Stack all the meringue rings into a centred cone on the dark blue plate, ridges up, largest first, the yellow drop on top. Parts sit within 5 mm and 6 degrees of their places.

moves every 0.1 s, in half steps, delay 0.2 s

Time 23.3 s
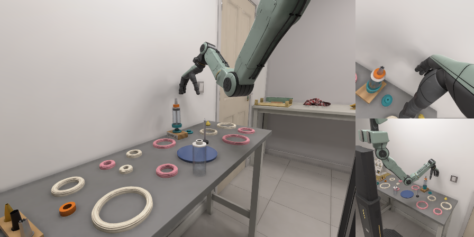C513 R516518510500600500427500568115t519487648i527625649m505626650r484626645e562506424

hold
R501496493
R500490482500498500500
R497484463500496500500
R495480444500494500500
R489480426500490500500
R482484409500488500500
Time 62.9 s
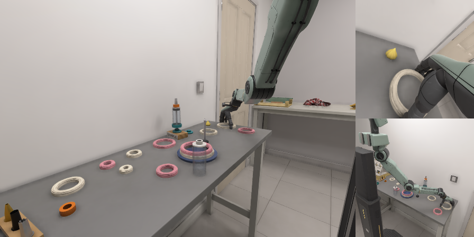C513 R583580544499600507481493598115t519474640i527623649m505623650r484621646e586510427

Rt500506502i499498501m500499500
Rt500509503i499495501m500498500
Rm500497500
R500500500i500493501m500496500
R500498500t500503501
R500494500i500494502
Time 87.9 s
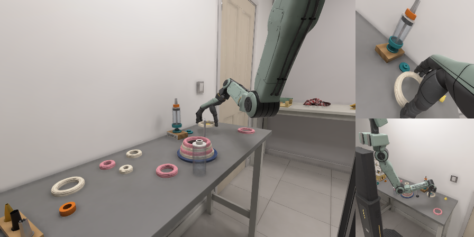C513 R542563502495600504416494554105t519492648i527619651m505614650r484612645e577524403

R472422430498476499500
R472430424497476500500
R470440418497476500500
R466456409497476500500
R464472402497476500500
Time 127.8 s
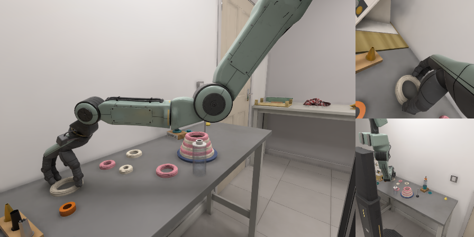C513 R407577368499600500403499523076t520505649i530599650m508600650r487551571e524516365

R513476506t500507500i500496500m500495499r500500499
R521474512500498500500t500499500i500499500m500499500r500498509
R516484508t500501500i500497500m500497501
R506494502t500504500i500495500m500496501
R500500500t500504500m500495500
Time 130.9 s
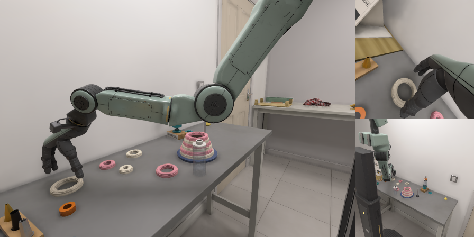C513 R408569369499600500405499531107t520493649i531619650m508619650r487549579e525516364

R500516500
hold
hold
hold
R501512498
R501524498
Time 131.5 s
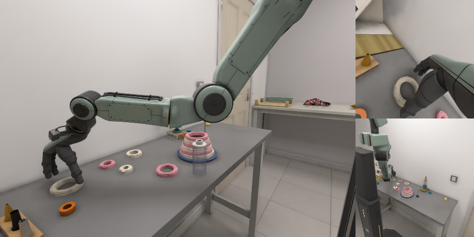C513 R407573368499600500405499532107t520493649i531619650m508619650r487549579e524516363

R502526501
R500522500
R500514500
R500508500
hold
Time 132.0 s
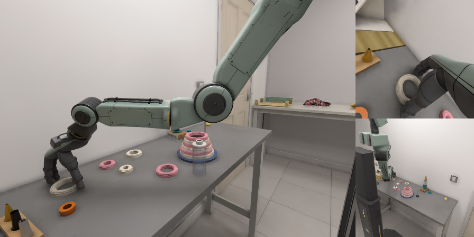C513 R408578368499600500405499532107t520493649i531619650m508619650r487549579e524516363

Rm500501500
R500500500500502500500
hold
Rt500501500m500499500
Rt500505501i500498500m500497500r500500497
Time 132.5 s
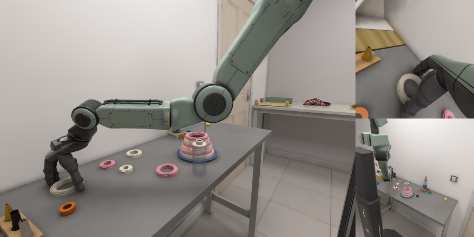C513 R407579368499600500405499533107t520493649i531619650m508619650r487549579e524516363

Rt500506501i500497501m500496500r500500496
Rt500506501
Ri500498500m500497500r500500497
Rr500500497
Rt500502500i500499500r500500497
Rt500502500i500499500m500499500r500501497
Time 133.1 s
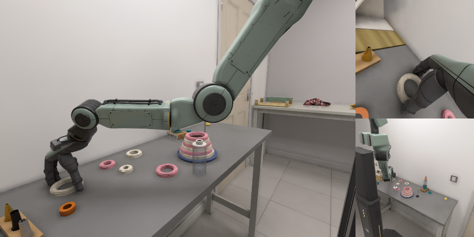C513 R408579368499600500405499533097t520500650i530616651m508615650r487549575e524516363

Rt500502500m500499500r500501497
Rt500502500r500501497
Rt500502500i500499500m500498500r500501497
Rt500502500
Rt500502500i500499500r500501498
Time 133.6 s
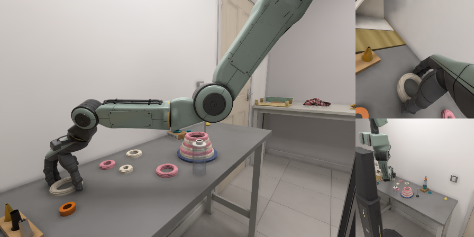C513 R408579368499600500405499533094t520501650i530614651m508614650r487550571e524516363

Rt500502500i500499500m500499500r500501499
Rt500502500i500499500
R500500500t500502500i500499500m500499500
Rt500502500i500499500m500499500
Rt500502500
Ri500499500m500498500
Rt500503500
Rt500502500
Rr500500501
Rr500500502
hold
Rr500499502
R500498500
R500496500
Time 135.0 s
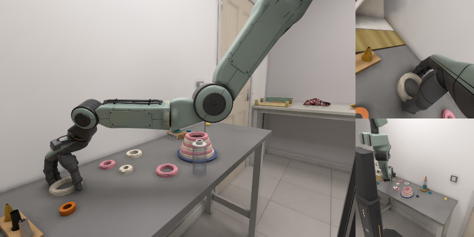C513 R408579368499600500405499533088t520504650i530611651m508611650r486551569e524516363

R500494500
R500494500
R500492500i500499500
R502490501t500502500i500498500m500498500
R502488501t500502500r500501499
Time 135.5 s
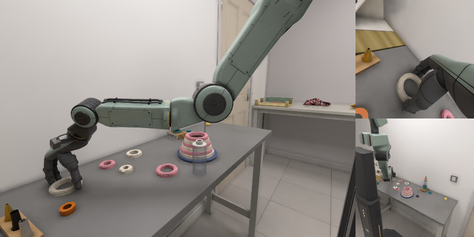C513 R408578368499600500405499533086t520505650i530611651m508610650r486550570e524516363

R502486501t500496499i501502499m500498500r500498510
R506480502t500498499i501500499m500495500r500498510
R512478507500498500500t500499499i500498499
R519476511t500502500i500496500m500495500
R515484507t500504500i500495500m501495500
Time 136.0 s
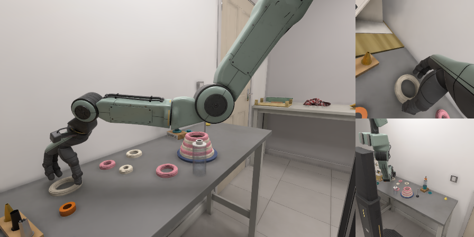C513 R408573369499600500405499533085t520504649i531610650m508605650r487548579e525516363

Ri500495500m501495500
Rt500503500i500495500m500495500
Rt500503500i500495500m500495500
Rt500503500i500495500m500495500
Rt500504500i500495500m500494500
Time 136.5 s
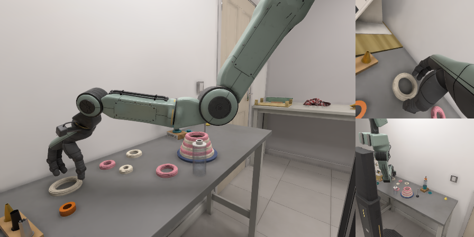C513 R411571370499600500405499532073t520508649i531603650m508598650r486549580e528518364

Rt500504500i500495500m500494500
Rt500498500i500504500m500510500
Rt500494500i500509500m500515500
Rt500490500i500513500m500517500
Rt500489500i500512500m500513500
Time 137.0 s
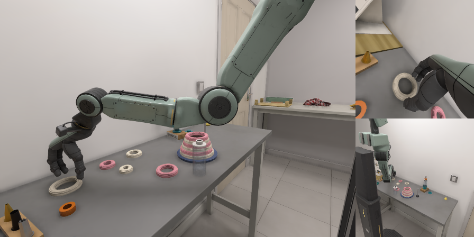C513 R411571370499600500405499532068t520511649i531599650m508597650r486549580e527518364

Rt500489500i500511500m500511500
Rt500490500i500509500m500509500
hold
hold
hold
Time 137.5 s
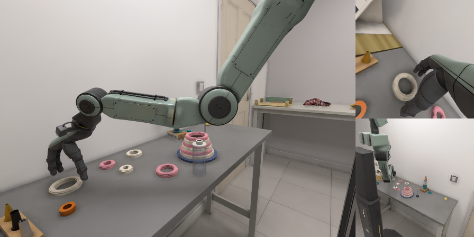C513 R411571370499600500405499532105t520494649i531618650m508617650r486549580e527518364

hold
Ri500501499m500501499
Rt500492498i499510496m499505498r500500504
Rt498480492i498518491m499515493r498507526
Rt498471484i497526484m498525486r496546552
Rt499473481i497523483m498525483r497588543
Ri498516487m498522484r499591516
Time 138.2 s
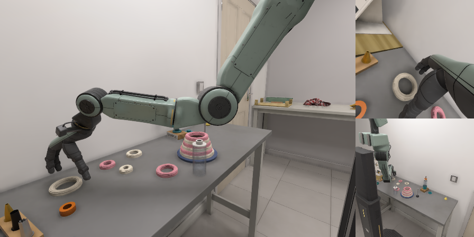C513 R411571370499600500405499532115t519479644i529633644m508629646r485551598e527518364

Rt502493492i500510491r500561490
Rt501497496i500505496r501525489
Rr500510493
R500496500t500503501i500497503m500497503r500498503
R498488499500502500500t500506506i500493507m500493507r500492508
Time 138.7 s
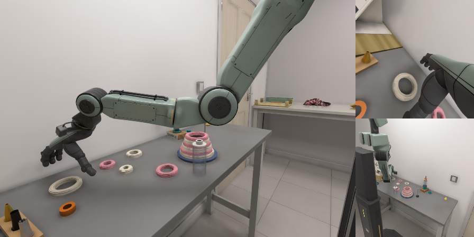C513 R411571370499600500405499532115t519457626i527655626m505656627r484653625e527518364

R493484499500506503500t500509509i500490509m500490509r500489510
R488488498500512503500t500511509i500489509m500489509r500489509
R483494496500516503500t500512508i500489509m500489509r500489508
R478496495502520504500t500510506i500489508m500489508r500489508
R478500498503520503500i500489508m500489508r500489507
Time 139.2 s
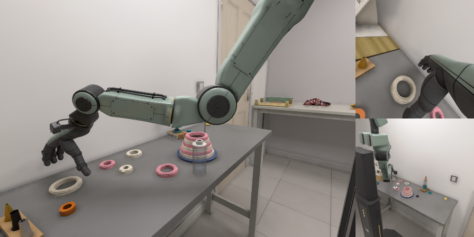C513 R409568370498600501408498538115t519467636i527643637m505644638r484642635e526517363

R486508498502514501500t500503502i500489507m500489507r500494504
R491514498500508503500t500502501i500494503m500495503r500496503
R497522500t500503502i500494503m500495502r500497502
R500522500t500506503
R500512500t500507504i500499500m500499500
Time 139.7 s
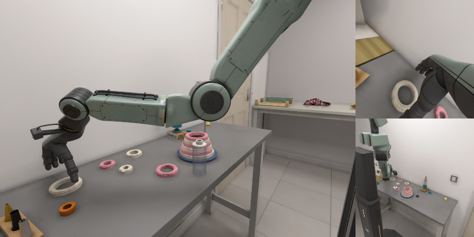C513 R404570369496600502414495550115t519477642i527628647m506629648r484630644e522514361

Rt500503501i500497501m500498501
Rt500499500i501500500m499500500
Rt500502501i500503499
R502504501t500501500i500502499
R502516501500502500500t500501500i500503499
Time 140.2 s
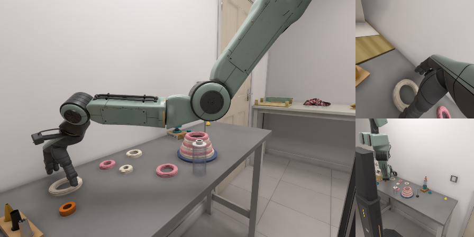C513 R404573369495600502414495550115t519482645i527623650m505627649r484628645e521514361

R499524502t500502501i500502499m501500500
R498524499t500503501i500501499m501499500
R500520500t500507502i500497501m500498500
R502514501t500507502m500497501
R500506500t500498500i500503499m500501500
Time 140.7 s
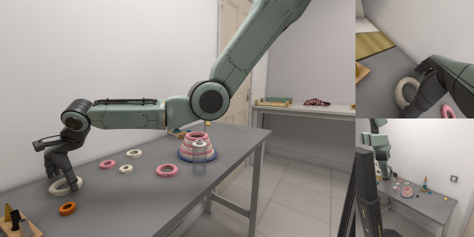C513 R404577369495600502414495551115t519486646i527624649m505627649r484628645e521514361

R500502500
Rt501498500
Rt501498500
hold
Rt500508502i500498501m500498501r500496500
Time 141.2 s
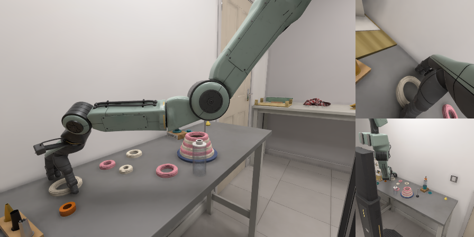C513 R404579369495600502414495551115t519487647i527626648m505627649r484628645e521514361

Rt500505502i500496502m500496501r500494500
hold
Rt500504500i500496501m500495500r500495500
Rt500506500i500495500m500495500r500494500
Rt500506500i500496500m500495500r500494500
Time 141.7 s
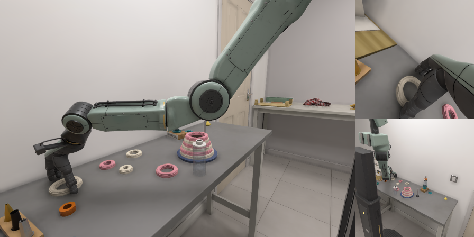C513 R404579369495600502414495551114t520490648i527623650m505623650r484622645e521514361

Rt500506500i500496499m500495500r500494500
Rt500507501i500495500m500495500r500494500
Rt500508501i500495500m500495500r500494501
Rt500508500i500494500m500495500r500494501
Rt500506500i500495500m500495500r500494500
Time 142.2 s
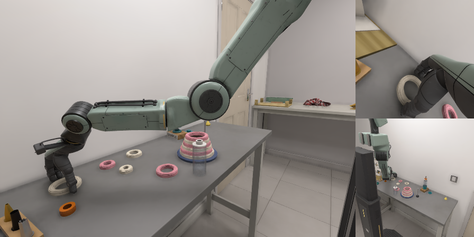C513 R405579369496600502414495551099t520497648i527614650m505615650r484612645e521513361

Rt500506500i500495500m500495500
Rt500507500i500494500m500495500r500495500
Ri500495500m500495500r500495500
Rt500502500i500499500m500495500r500495500
Rt500505501i500498500m499500500r500499500
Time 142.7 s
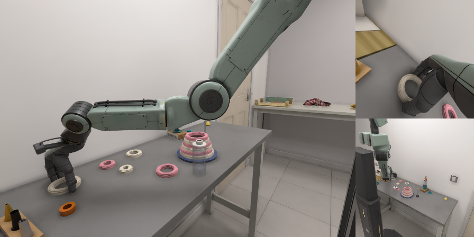C513 R405579369496600502414495551086t520502648i527607650m506608650r484605645e521513361

Rt500509501i500496500m499500500
Rt500510501
Rm501498500
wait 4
R499502502
R499500502
R500498500
R500494500
R500492500
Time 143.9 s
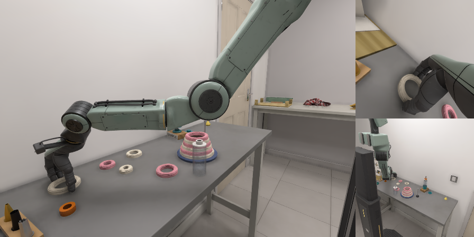C513 R404579369496600502414495551082t520505649i527605650m506607650r484601645e521513361

R500490500i500495501m500497500r500499500
R502488501m500496500
R502486501t500504500i500495500r500498500
R506482502501498498500t500505500m500498500r500497500
R512478505t500506500i500496500m500497500r500496500
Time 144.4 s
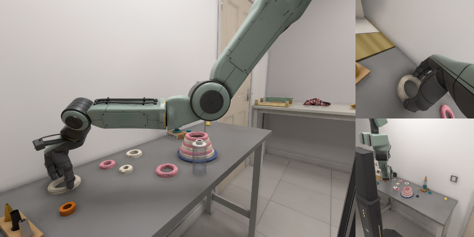C513 R405576369495600502414495551071t520512649i527601650m506603650r484601645e521514361

R516480508500498500500t500500499i500499500r500498500
R512488507t500501500i500496500m500495500r500496500
Rt500503500i500495500m500495500r500495500
Ri500495500m500495500r500495500
Rt500504500i500495500m499495500r500495500
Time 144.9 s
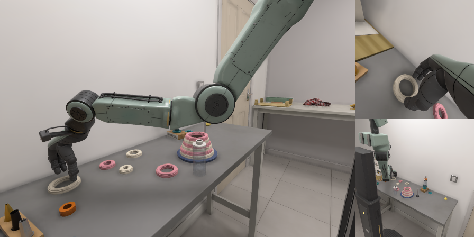C513 R407571371495600503413495549062t520516649i527595650m506598650r484596645e524516361

Rt500504500i500495500m499495500r500495500
Rt499504500i500494500m500495500r500495500
Rt499504500i500494500m500495500r500495500
Rt500499500i500504500m500501500r500504500
Rt500495500i500509500m500505500r500509500
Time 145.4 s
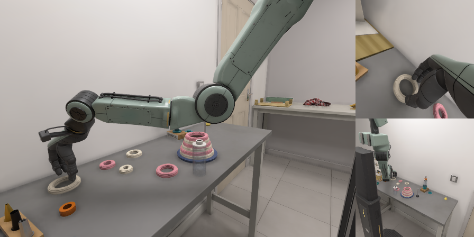C513 R407571371495600503413495549047t519522649i527587650m505590650r484587645e524516361

Rt500491500i500512500m500509500r500512500
Rt500489500i500511500m500510500r500511500
Rt500489500i500511500m500511500r500511500
Rt500489500i500511500m500511500r500511500
Rt500489500i500511500m500511500r500511500
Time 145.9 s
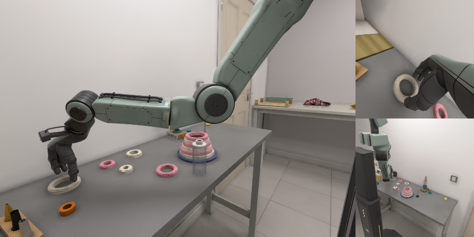C513 R407572371496600503413495549068t519513649i527600650m505600650r484600646e524516361

Rt500489500i500511500m500511500r500511500
Rt500489500i500510500m500511500r500511500
Rt500489499i500510499m500511499r500510500
Rt500490498i500509498m500510499r500510499
Ri500507498m500507499r500507499
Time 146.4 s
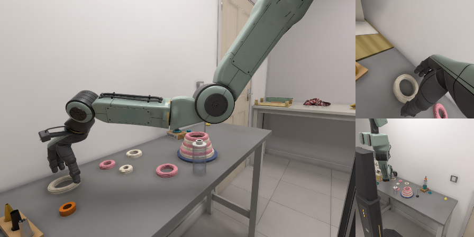C513 R407572371495600503413495549104t519494649i527618650m505618650r484619646e524516361

Ri500504499
hold
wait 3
Ri501500500m501500500r500494501
Ri502499500r499468499
Ri503499501m502500501r501430473
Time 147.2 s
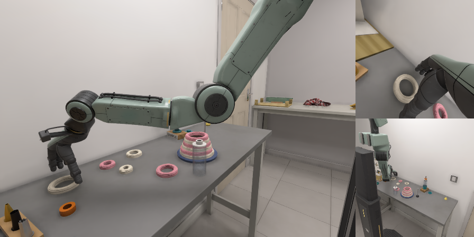C513 R407572371495600503413495549115t519487647i527627648m505626649r484627645e524516361

Rm503499501r503432443
Rr503463442
Rr502491467
Rr500500489
Rr500500495
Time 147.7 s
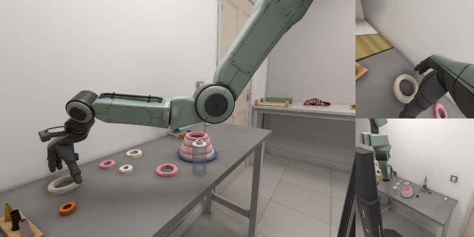C513 R407572371495600503413495549115t519486647i530626649m508626650r486549588e524516361

Rr500500496
hold
hold
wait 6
R500490500500496500500t500508502i500495501m500497500
R499484502500492500500i500493501m500495500
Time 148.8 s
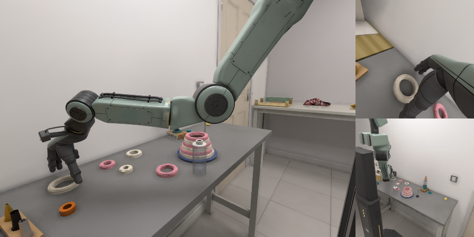C513 R407572371495600503413495549115t519487647i530625649m508626650r487548580e524516361

R496488502498488499500i500494500
R494492501498480499500t500503500i501497500m500495500
R493494502498472499500t500501500i501500500m500499500
R493494502500468497500t500505501i500498501m500498500r500500498
R492494501500466497500t500500499i500499500m500498500r500501500
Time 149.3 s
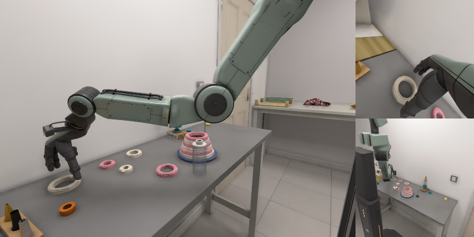C513 R406569371496600502408496540105t519495649i530618650m508620650r487548580e524516363

R492496501498466499500t500502500i500498500r500501500
R493498499498468499500t500505501i500497500m500497500r500500497
R494500501500470497500t500498500i500501500m500499500r500499501
R497506500500476497500
R499512502498482499500t500496499m500501500r500500502
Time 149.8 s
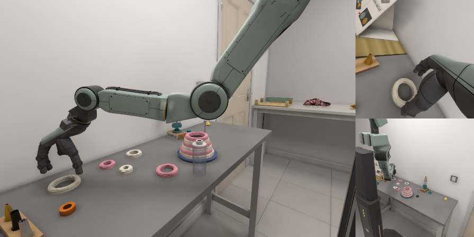C513 R404568371498600501400498509099t519498649i531615650m508617650r487549578e522514367

R499518502498490499500
R500522500500496500500
R500516500
hold
R500500500
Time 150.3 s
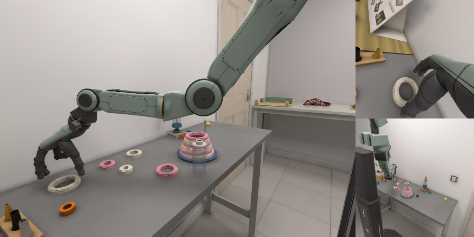C513 R404571371500600500400500494103t519495649i531617650m508617650r487548580e520512369

hold
R500502500
R500512500
R501522498
R501526498
R500524500
